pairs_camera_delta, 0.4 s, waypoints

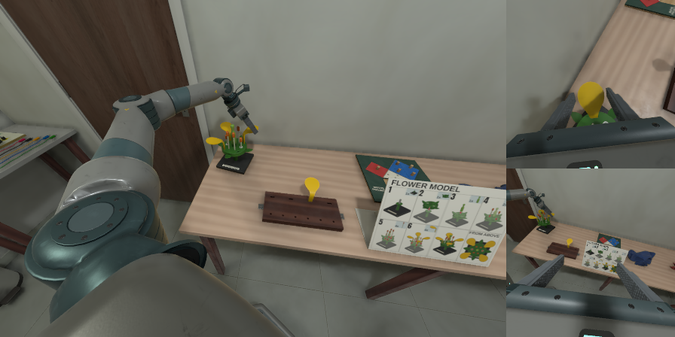R 467 78 -33, 4 -10 99, 100 1 -4, 128. L -8 -218 896, 46 45 76, 44 63 -64, 76. Base. Head 39 44. Camera 1513, 0 -72 -70

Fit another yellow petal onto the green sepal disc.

R: position x=+0 y=+0 z=+0 rotation rx=+0.1 ry=+0.0 rz=+0.0 | L: position x=-5 y=-33 z=-30 rotation rx=-4.1 ry=-19.0 rz=-14.3
